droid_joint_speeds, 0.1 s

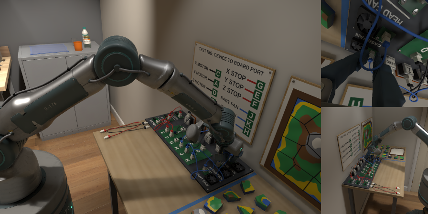R joints -4 50 78 36 31 -61, 782 134 46, 38 33 -86, -61 79 4, 15. Torso joints 159. Base. Camera 431 -500 628, 9 87 -49, 100 -8 5

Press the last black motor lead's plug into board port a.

[-0.10, -0.26, 0.00, -0.97, 0.18, 0.37, 0.83, 0.000, 0.000, 0.000, 0.00]
